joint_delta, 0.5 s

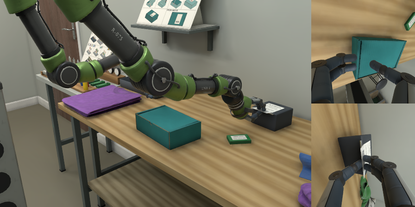R joints -2 33 46 -2 -49 4, 836 -208 82, 94 -3 -34, 34 -1 94, 0, tips 0 -7 144, 12 7 146, -12 7 146. L joints 5 15 87 65 -100 97, 558 111 118, 1 -41 -91, -1 -91 41, 26, tips 0 22 129, 12 -21 131, -12 -21 131. Torso joints 676. Base. Camera -179 -958 575, 53 77 -35, 82 -58 -4

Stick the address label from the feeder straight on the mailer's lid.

R499463619502416497500t500508496i500493497m500493497 L500500499500500500501t500500500i500500500m500500500 B500500500
